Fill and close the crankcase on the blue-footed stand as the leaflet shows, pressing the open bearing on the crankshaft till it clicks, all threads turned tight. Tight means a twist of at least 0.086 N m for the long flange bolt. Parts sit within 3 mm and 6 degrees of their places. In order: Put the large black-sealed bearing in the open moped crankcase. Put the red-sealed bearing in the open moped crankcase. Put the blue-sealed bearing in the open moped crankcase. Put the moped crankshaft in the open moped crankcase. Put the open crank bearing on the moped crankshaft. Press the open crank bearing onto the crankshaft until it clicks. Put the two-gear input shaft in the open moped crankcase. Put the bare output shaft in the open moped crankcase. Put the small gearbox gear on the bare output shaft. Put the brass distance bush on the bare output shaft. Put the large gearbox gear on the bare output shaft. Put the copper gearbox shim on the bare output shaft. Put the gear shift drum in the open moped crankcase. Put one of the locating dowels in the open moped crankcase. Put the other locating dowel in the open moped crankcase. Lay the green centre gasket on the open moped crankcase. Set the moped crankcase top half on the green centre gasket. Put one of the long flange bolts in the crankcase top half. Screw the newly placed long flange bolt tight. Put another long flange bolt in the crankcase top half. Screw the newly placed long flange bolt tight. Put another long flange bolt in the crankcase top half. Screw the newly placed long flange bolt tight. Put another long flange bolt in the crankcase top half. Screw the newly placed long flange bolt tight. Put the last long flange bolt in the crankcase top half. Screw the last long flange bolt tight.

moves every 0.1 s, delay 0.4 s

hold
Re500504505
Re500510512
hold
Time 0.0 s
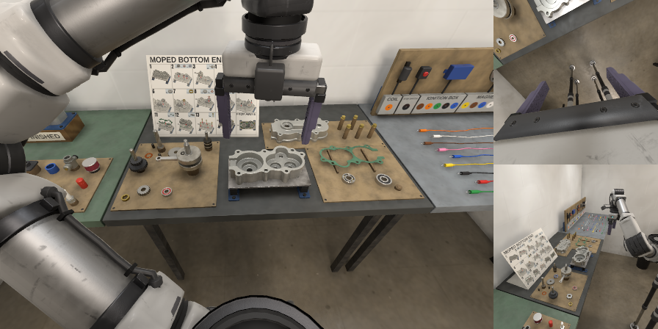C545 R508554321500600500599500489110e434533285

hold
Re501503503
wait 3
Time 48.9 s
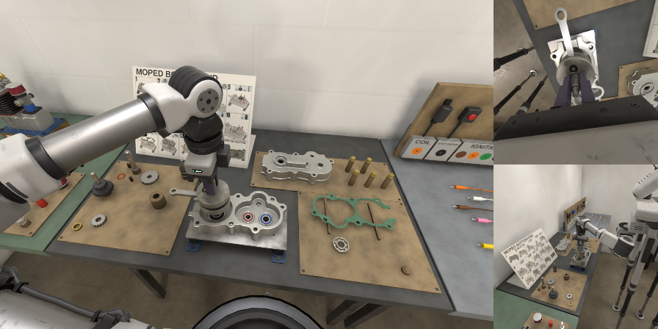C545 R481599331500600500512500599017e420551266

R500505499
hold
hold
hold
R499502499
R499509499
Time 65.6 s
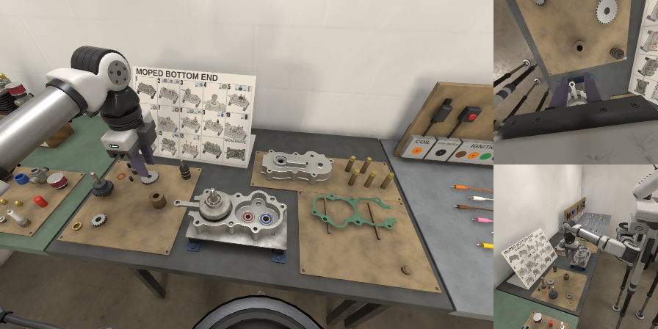C545 R439596344501600500512500599029e417556258

R447508517
R448509517
R450511516
R462515513
R475519509
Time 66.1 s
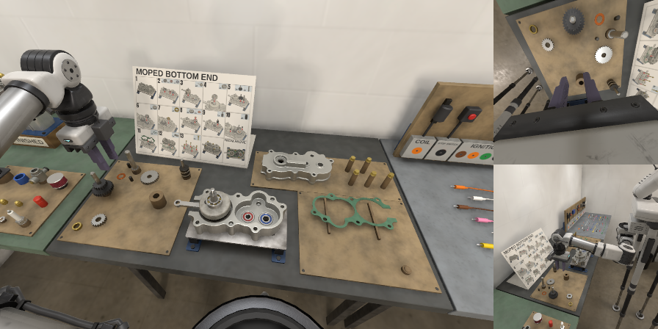C545 R411599351501600499512501599029e417559263

R488517505
R496512502
R500505501
hold
hold
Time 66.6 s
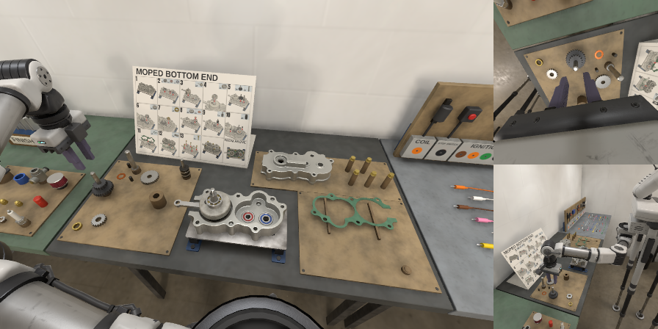C545 R391607357501600499512501599029e418563272

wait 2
R501511499
R501521499
R500529499
R500528500
R500521500
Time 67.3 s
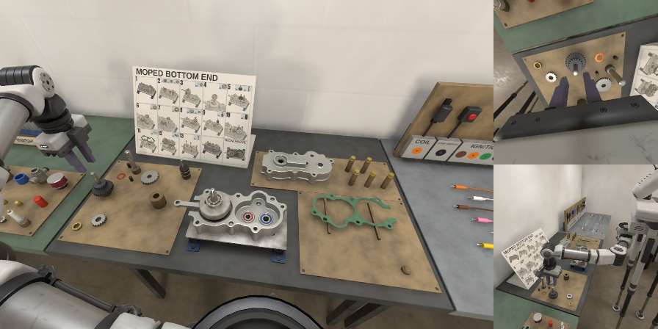C545 R391609357500600500512500599029e418564273

R500513500
hold
hold
hold
R500500500501500500471
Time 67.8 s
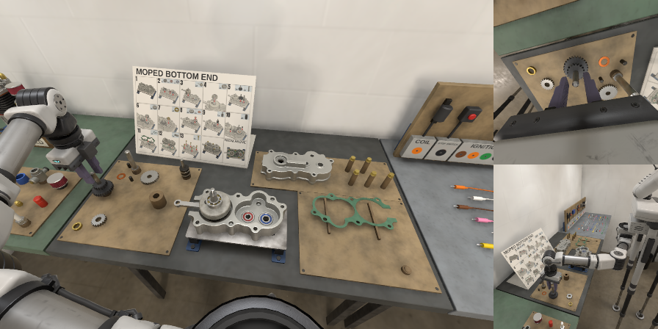C545 R391621357500600500512500599029e417570271

hold
R500500500500500500500
hold
hold
hold
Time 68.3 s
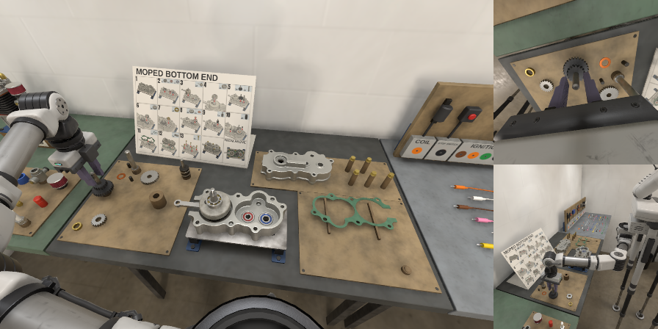C545 R391622357500600500512500599029e417571271

hold
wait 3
R500488500
R500476500
R500466500
R500464500
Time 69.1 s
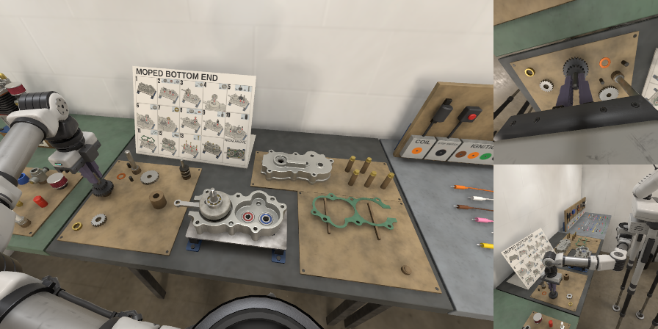C545 R391622357500600500512500599011e417571271

R501463500
R503463499
R512458496
R523455494
R535458490
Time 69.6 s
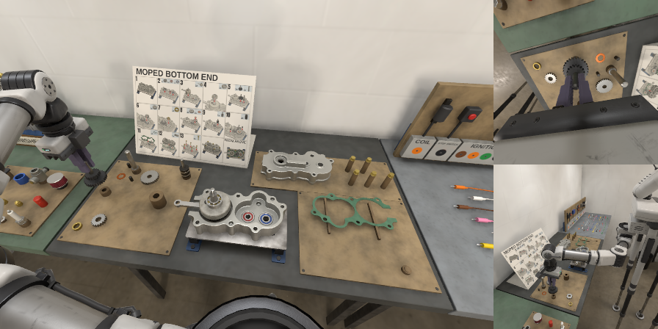C545 R391609357500600500512500599011e418565272

R544466488
R550474487
R553481486
R555486485
R556489484
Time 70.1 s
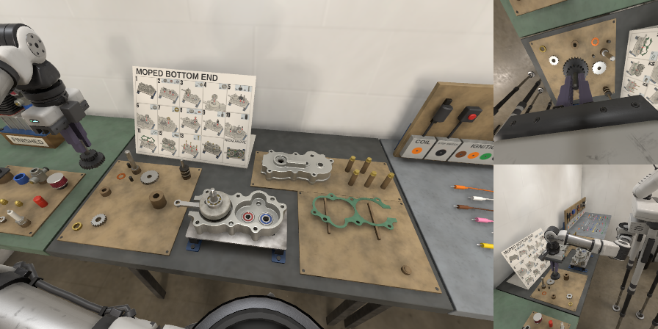C545 R402588354500600500512500599011e419555269

R556492484
R557494485
R557495485
R557495485
R557495484
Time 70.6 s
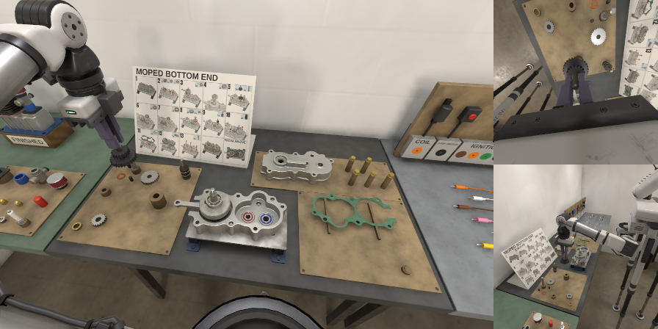C545 R430580347500600500512500599011e419549262

R557496485
R557497485
R557500485
R557504485e505500523
R556509485e505504528
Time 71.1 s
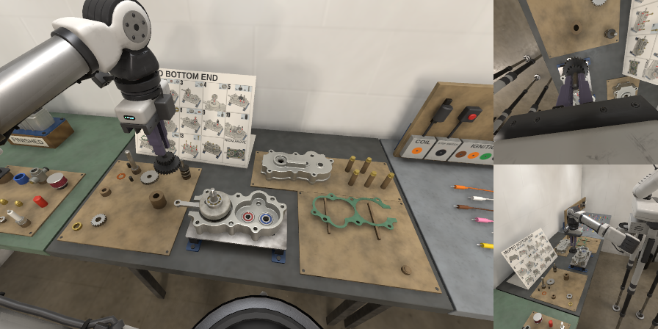C545 R459578339500600500512500599011e421544261

R553518486e507500526
R547526487
R536535490
R524542494
R512542497
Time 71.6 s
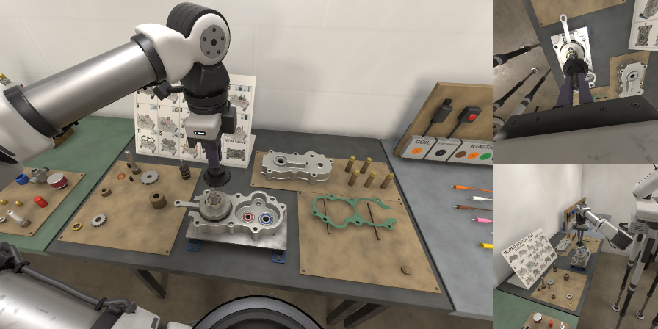C545 R488580332500600500512500599011e424542270

R505536499
R501524499
R500513499
R500504500
hold
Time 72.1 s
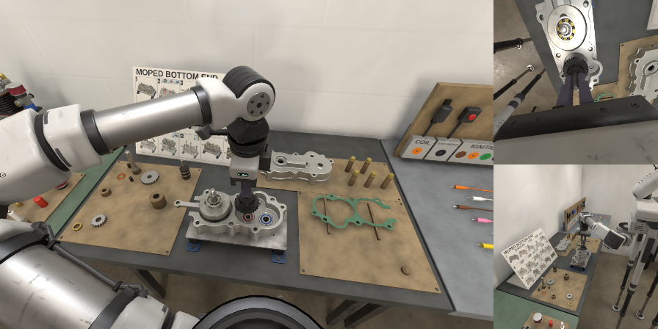C545 R501600329500600500512500599011e426544279

R500499500
hold
R500499500
hold
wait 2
R501502500
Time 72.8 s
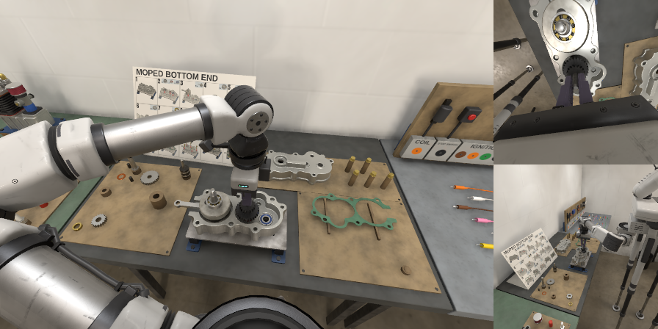C545 R501606329500600500512500599011e425547280

R501505501
R501506501
R501506500
R501508499
R500510499
R500509500
R500505500
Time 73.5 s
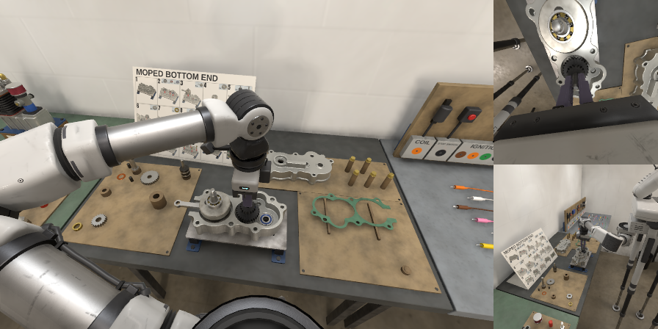C545 R502608329500600501512499599011e425548281

R500501500
hold
hold
R500501500500500500515
hold
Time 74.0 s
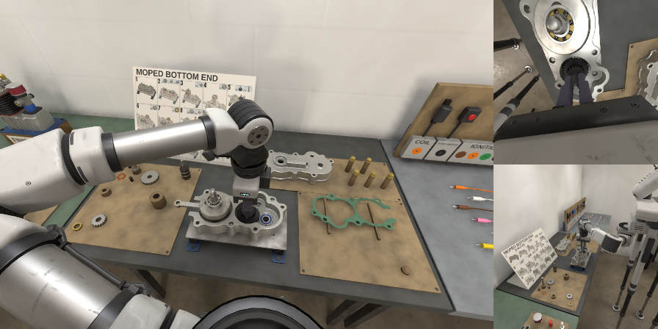C545 R502612329500600500512500599011e425549282

hold
hold
hold
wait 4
R500488500
R499475500500500500506
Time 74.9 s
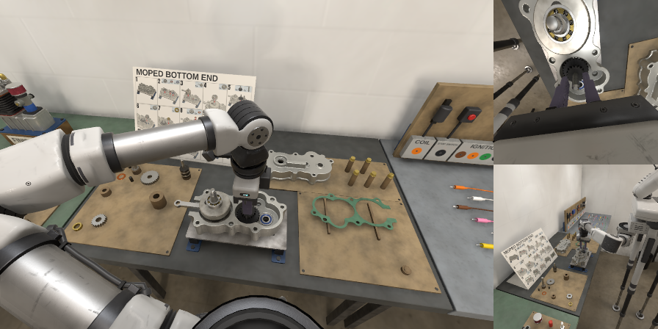C545 R502612329500600500512499599026e425549282

R498466501
R495465503
R486471508
R476479514
R464490521
R455497526
